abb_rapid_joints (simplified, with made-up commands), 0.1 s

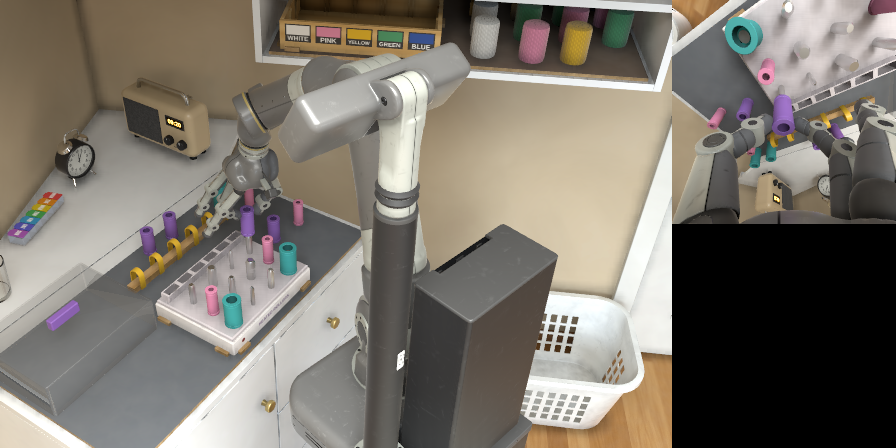R joints 22 11 14 114 -14 50 -96, 584 -70 979, 21 0 -98, 25 97 6, 25, tips 0 -26 175, 30 100 175, 0 22 177, -30 96 176. Torso joints 683. Base. Camera -505 680 1986, 57 -53 -62, -68 -74 1
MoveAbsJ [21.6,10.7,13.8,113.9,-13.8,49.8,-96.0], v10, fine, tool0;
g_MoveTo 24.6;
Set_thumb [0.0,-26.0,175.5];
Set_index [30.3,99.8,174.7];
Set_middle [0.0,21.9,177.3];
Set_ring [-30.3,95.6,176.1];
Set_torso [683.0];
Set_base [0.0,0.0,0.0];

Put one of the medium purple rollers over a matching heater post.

MoveAbsJ [20.4,12.1,13.4,113.3,-15.9,50.1,-94.1], v60, fine, tool0;
g_MoveTo 10.1;
Set_thumb [0.0,-16.2,172.5];
Set_index [30.3,99.7,174.8];
Set_middle [0.0,7.8,172.3];
Set_ring [-30.3,95.4,176.2];
Set_base [0.2,0.0,0.0];
